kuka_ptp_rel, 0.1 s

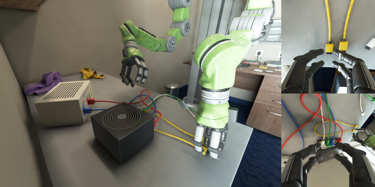R joints 1 -13 57 66 65 -106 -66, 576 -76 146, 35 51 -79, -30 85 42, 37, tips 19 -26 146, 18 26 146, -18 26 146, -18 -25 146. L joints 3 13 53 21 25 -105 33, 589 260 31, -1 14 -99, -100 -4 0, 24, tips 19 21 146, 18 -19 146, -18 -18 146, -18 18 146. Torso joints 747. Base. Camera 913 319 325, -62 -66 -41, -72 69 -2

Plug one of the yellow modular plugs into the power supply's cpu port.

R: GRIP(36.5)
L: PTP_REL {A1 0.01, A2 0.26, A3 -0.73, A4 -0.08, A5 -0.35, A6 0.75, A7 -0.27}
L: GRIP(2.8)
L: SET_thumb({thumb_x 0.0, thumb_y 1.4, thumb_z 0.9})
L: SET_index({index_x 0.0, index_y -3.1, index_z 1.2})
L: SET_middle({middle_x 0.0, middle_y -3.9, middle_z 1.2})
L: SET_ring({ring_x 0.0, ring_y 3.5, ring_z 1.2})
